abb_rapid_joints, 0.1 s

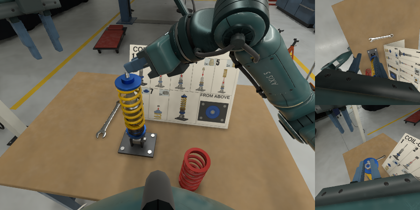R joints 66 21 -45 125 -118 81 25, 409 51 347, 40 74 -54, 88 -48 -1, 17. L joints 116 48 -87 95 -70 111 103, 437 245 369, 0 0 -100, 79 -61 -1, 36. Torso joints 310. Base. Head 0 45. Camera 111 0 520, 71 0 -71, 0 -100 0
T_ROB_R: MoveAbsJ [66.4,21.0,-44.8,124.9,-117.7,80.7,25.3], vmax, fine, tool0;
T_ROB_R: g_MoveTo 17.4;
T_ROB_L: MoveAbsJ [116.3,48.4,-86.8,95.0,-69.6,111.0,103.1], vmax, fine, tool0;
T_ROB_L: g_MoveTo 36.3;
Set_torso [310.1];
Set_base [0.0,0.0,0.0];
Set_head [0.1,45.0];

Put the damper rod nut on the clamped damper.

T_ROB_R: MoveAbsJ [66.4,19.2,-46.4,122.5,-119.4,79.6,24.6], vmax, fine, tool0;
T_ROB_R: g_MoveTo 0.2;
